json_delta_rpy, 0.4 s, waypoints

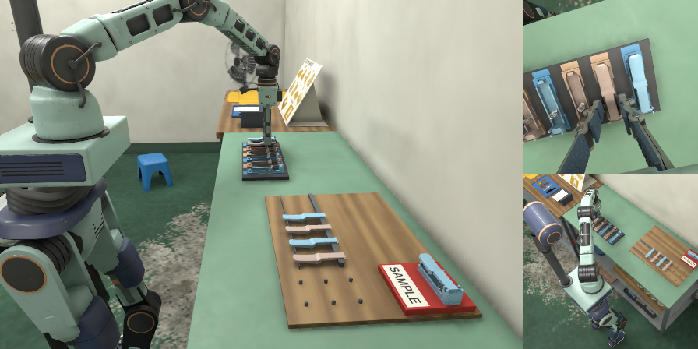R 481 483 60, 0 -1 -100, 0 100 -1, 29. Base. Camera 394 -793 435, 5 93 -38, 100 -5 0

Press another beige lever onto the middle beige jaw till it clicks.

{"arm": {"position": {"x": 19.1, "y": -156.0, "z": 20.5}}, "base": {"forward": -0.1, "left": 0.0, "turn_left": 0.0}}
